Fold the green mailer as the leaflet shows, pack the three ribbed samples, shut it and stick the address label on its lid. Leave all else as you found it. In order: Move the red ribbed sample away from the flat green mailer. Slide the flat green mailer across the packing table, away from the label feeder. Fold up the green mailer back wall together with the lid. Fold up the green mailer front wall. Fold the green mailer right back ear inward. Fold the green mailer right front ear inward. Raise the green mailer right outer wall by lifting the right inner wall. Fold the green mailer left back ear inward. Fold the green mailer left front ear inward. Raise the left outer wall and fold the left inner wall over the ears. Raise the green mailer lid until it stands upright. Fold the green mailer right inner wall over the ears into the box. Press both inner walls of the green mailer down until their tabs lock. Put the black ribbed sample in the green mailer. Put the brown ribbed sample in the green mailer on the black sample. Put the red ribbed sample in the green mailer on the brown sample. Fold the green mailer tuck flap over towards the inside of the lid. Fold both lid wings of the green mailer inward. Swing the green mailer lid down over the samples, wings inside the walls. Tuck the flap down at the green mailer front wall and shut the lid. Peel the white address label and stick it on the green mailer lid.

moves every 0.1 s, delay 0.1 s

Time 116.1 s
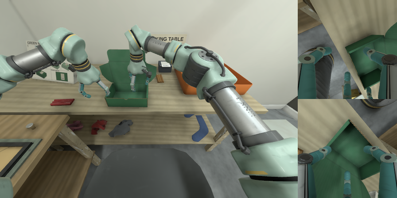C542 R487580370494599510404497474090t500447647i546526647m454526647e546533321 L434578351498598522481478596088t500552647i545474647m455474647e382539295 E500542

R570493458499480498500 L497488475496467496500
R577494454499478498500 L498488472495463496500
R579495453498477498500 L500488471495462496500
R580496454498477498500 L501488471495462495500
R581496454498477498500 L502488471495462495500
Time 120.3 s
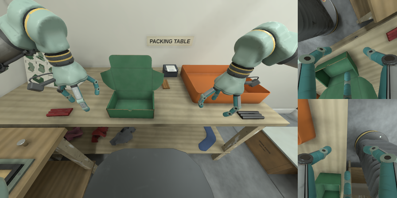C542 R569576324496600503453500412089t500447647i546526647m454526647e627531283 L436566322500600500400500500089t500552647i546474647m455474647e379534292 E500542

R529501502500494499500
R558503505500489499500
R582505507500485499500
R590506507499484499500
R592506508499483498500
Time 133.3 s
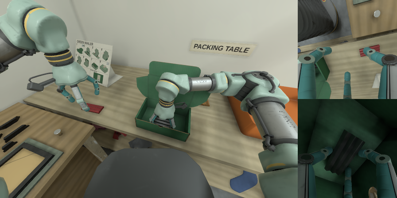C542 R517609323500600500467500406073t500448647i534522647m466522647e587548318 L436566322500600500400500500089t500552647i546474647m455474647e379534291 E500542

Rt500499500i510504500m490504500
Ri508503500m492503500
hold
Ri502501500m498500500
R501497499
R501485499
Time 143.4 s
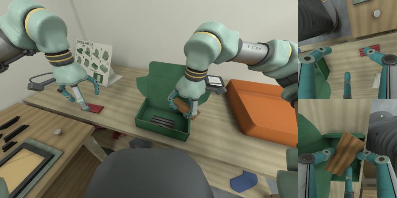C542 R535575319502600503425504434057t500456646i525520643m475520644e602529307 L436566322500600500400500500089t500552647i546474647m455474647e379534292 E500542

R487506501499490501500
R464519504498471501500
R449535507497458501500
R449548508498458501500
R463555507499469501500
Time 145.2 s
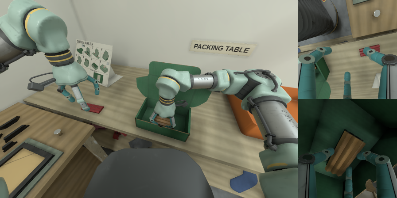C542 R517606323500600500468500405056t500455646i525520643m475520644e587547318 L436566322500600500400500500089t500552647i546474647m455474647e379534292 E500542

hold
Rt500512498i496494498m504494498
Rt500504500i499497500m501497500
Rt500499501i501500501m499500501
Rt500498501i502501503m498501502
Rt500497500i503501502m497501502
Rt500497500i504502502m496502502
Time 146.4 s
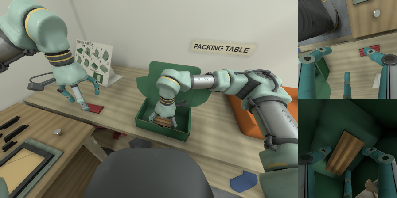C542 R517606323500600500468500405085t500447647i542526647m458526647e587547318 L436566322500600500400500500089t500552647i546474647m455474647e379534292 E500542

hold
R500496499m498500500 L499499500500502500500
R500485499i501500500 L491502503500509500500
R500471499 L482505506500518500500
R500455497 L475507508500525500500
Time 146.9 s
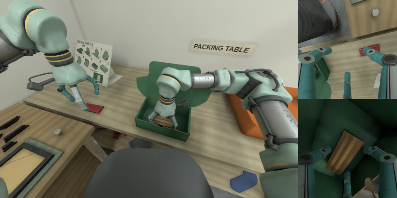C542 R517602323500600500467500405088t500447647i545526647m455526647e587544318 L434567323500600500400500508089t500552647i546474647m455474647e377534290 E500542

R502445493500501500500 L472508509500529500500
R515444487500509500500 L471509509500529500500
R531450480500519500500 L471509510500529500500
R551462474500530500500 L472509510501529501500
R565473470500537500500 L472508510501530501500
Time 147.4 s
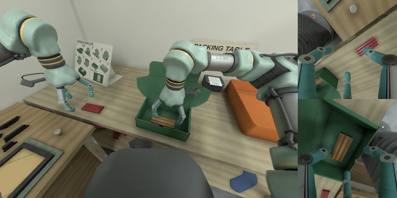C542 R525582317500600501452500412088t500447647i545526647m455526647e595532312 L422571328500600500412501547089t500552647i546474647m455474647e372534283 E500542

R573481469499541500500 L472508510501530501500
R575484468499543500500 L472508510500530500500
R575484468499544500500 L471509510500530500500
R575484467500544499500 L471509510500530500500
R575485467500544499500 L471509510501529501500
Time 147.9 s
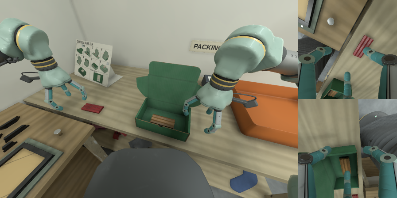C542 R555575305499600501410500456088t500447647i545526647m455526647e622533291 L409575332500600500439501580089t500552647i546474647m455474647e368535278 E500542

R575485467500544499500 L471508510501529501500
R575485467499544500500 L471508510501529501500
R575485468499544500500 L471508510500530500500
R576484468499544500500 L471509510500530500500
R572485470500541500500 L472509509500528500500
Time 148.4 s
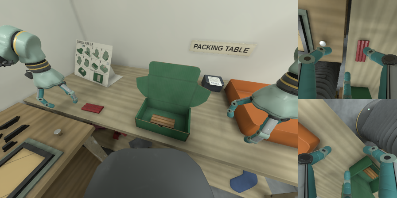C542 R586569293500600501401500517088t500447647i545526647m455526647e640539259 L397579337500600500477500597089t500552647i546474647m455474647e366536275 E500542

R551490477500530500500 L480506506500520500500
L489503503
hold
hold
hold
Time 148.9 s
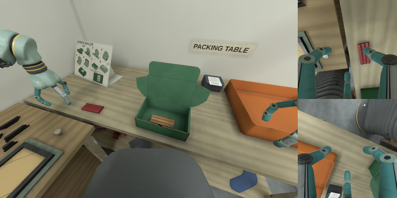C542 R599566287499600501409499542088t500447647i545526647m455526647e644543246 L392581339500600500495500600089t500552647i546474647m455474647e366536275 E500542

R500498499
hold
hold
hold
B498502496
B491507483
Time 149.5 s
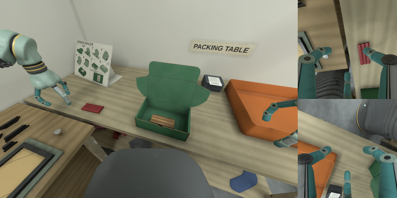C542 R599566287500600500409500542088t500447647i545526647m455526647e644543246 L392581339500600500494500600089t500552647i546474647m455474647e366536275 E500542

B482514465
L498498496501501500500 B475521449
B470526440
L498499498 B468528437
L499500500500500500500 B470526439
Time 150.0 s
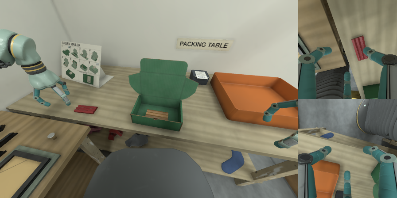C542 R599566287500600501409499542088t500447647i545526647m455526647e642543241 L392581338500600500495500600089t500552647i546474647m455474647e365536276 E500542

B475522448
B482515463
B491507482
hold
hold
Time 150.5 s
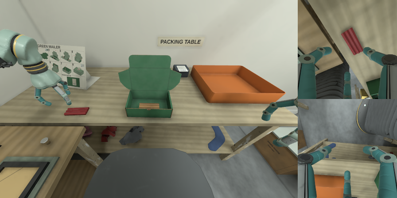C542 R599566288500600501409500542088t500447647i545526647m455526647e644543248 L393581340500600500495500600089t500552647i546474647m455474647e367536276 E500542

hold
hold
hold
hold
hold
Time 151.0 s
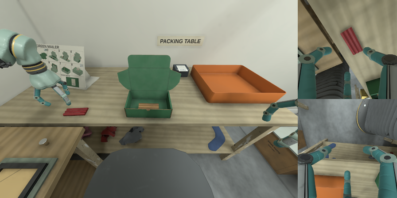C542 R599566287500600501409500542088t500447647i545526647m455526647e644543247 L392581339500600500495500600089t500552647i546474647m455474647e366536275 E500542

hold
L500517503
L499536506
L498551508
L498554509
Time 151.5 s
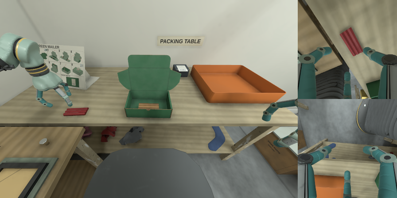C542 R599566287500600501409500542088t500447647i545526647m455526647e644543247 L392590341500600500495500600089t500552647i546474647m455474647e366540276 E500542

L499548507
L499540504
L500533502
L500527500
L500518500
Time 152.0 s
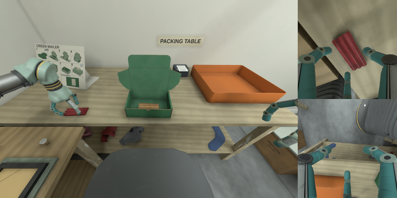C542 R599566287500600501409500542088t500447647i545526647m455526647e644543246 L392606343500600500495500600089t500552647i546474647m455474647e366548277 E500542

hold
L500502499
hold
Li500499500
hold
Lt500491500i493503500m507504500
Lt500488496i490505496m510506496
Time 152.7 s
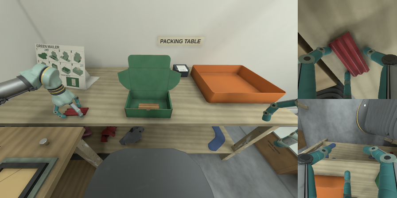C542 R599566287500600501409500542088t500447647i545526647m455526647e644543246 L392610343500600500495500600082t500547647i543475647m457476647e366549277 E500542

Lt500488494i490505496m510506495
Lt500496498m504502499
Li498503500m502502500
Lt500492500i493507499m508506499
Lt500486498i487510498m514510497
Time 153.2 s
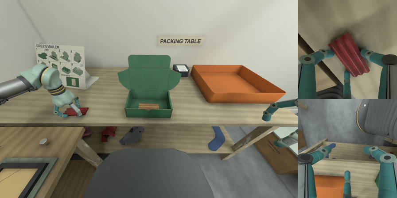C542 R599566287500600500409500542088t500447647i545526647m455526647e644543246 L392610343500600500495500600069t500544644i536478644m464478644e366549277 E500542

Lt500483496i484511496m516512495
Lt500482496i488510496m511511496
Lt500484496i493510497m506511497
R497498509502497501500 L500492499i497511498m503511498
R489498527506491504500 L500481499i498512498m503512498
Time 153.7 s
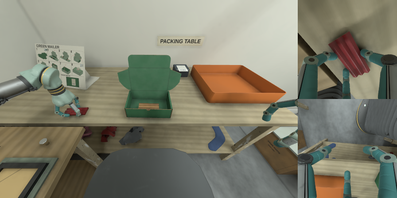C542 R598566289499600502409499540088t500447647i545526647m455526647e644543247 L392609343500600500495500600059t500544644i527480643m472480643e366549277 E500542

R482497544509486507500 L500465496
R476496554511483509500 L500449491t500483496i498512498m502513498
R474495557512482510500 L504437486
R472493557513481510500 L512432483i492508496m508508496
R471492556513481510500 L530442485
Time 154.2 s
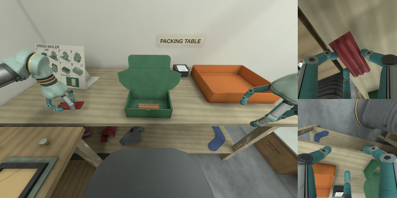C542 R589565309487598513403484519088t500447647i545526647m455526647e641541258 L393590339500600500495500600059t500545644i527480643m473481643e365541275 E500542

R470490556514480510500 L553460491500501500500
R470489555514480511500e488497531 L573479497i495509498m506509498
R469488554514480511500 L585492501501502500500
R468486553514480511500 L589497502501502500500
R466484551514479511500 L590499502
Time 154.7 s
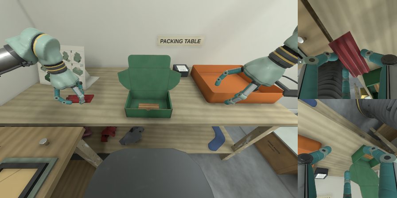C542 R574560334465590525407468483088t500447647i545526647m455526647e636540271 L424580338499600502497498600057t500544644i525480642m475480642e374535286 E500542

R465482550515478511500 L590500502501502499500
R465481549515478511500 L590500502501502499500
R464479548516477512500 L590500503502502499500
R463477547516477512500 L590500503502502499500
R462476546517476513500 L589500502502502499500
